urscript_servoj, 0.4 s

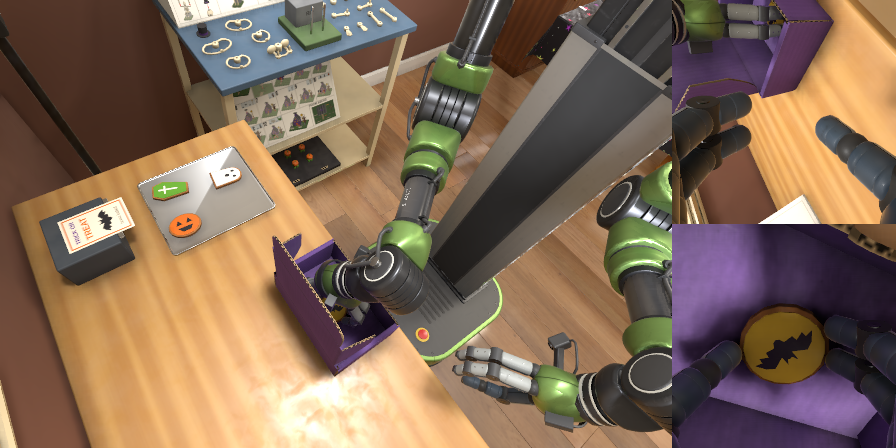R joints -36 15 77 -40 -97 -86, 500 1 800, 0 0 -100, -48 88 0, 52, tips 0 -36 145, 12 33 147, -12 34 147. L joints 26 -15 126 16 -103 -80, 415 222 927, 48 -68 -56, -24 51 -83, 40, tips 0 29 146, 12 -28 147, -12 -28 147. Torso joints 657. Base. Camera 680 145 1486, -36 -37 -86, -82 56 11
servoj([-0.6337, 0.2617, 1.3524, -0.6944, -1.6865, -1.4945]) # right
rq_move(150) # right
set_thumb([0.000, -0.036, 0.145]) # right
set_index([0.012, 0.033, 0.147]) # right
set_middle([-0.012, 0.034, 0.147]) # right
servoj([0.4463, -0.2696, 2.1913, 0.2787, -1.8006, -1.3919]) # left
rq_move(174) # left
set_thumb([0.000, 0.029, 0.146]) # left
set_index([0.012, -0.028, 0.147]) # left
set_middle([-0.012, -0.028, 0.147]) # left
set_torso([0.657])
set_base([0.000, 0.000, 0.0000])

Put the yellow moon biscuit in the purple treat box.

servoj([-0.6434, 0.1909, 1.5242, -0.7125, -1.6997, -1.4944]) # right
rq_move(130) # right
set_thumb([0.000, -0.040, 0.145]) # right
set_index([0.012, 0.039, 0.147]) # right
set_middle([-0.012, 0.039, 0.147]) # right
servoj([0.4466, -0.2709, 2.1930, 0.2788, -1.8005, -1.3922]) # left
set_thumb([0.000, 0.028, 0.146]) # left
set_base([0.000, 0.000, -0.0001])
